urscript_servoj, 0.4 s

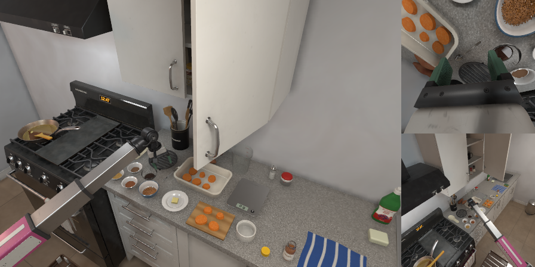R joints 17 108 209 256 -13 -97 -69, 873 -332 143, 10 -26 -96, -74 63 -25, 74. Camera 63 -1042 1098, 70 41 -58, 50 -86 0
servoj([0.3009, 1.8831, 0.209, 0.256, -0.2264, -1.6970, -1.1974])
rq_move(54)

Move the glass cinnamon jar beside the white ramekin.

servoj([0.4118, 1.8726, 0.217, 0.263, -0.2551, -1.6129, -1.4871])
